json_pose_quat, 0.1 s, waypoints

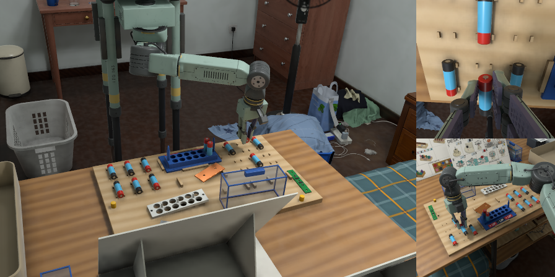R 705 216 84, -19 2 -98, 9 -100 -3, 17. Base. Camera 1818 -360 833, -79 31 -53, 34 94 4
{"arm": {"position": [0.705, 0.216, 0.084], "rotation": [0.012, -0.994, -0.045, 0.096], "gripper": 0.017}, "base": [0.000, 0.000, 0.000]}

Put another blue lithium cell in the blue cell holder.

{"arm": {"position": [0.697, 0.166, 0.154], "rotation": [0.096, -0.982, -0.143, -0.084], "gripper": 0.012}}
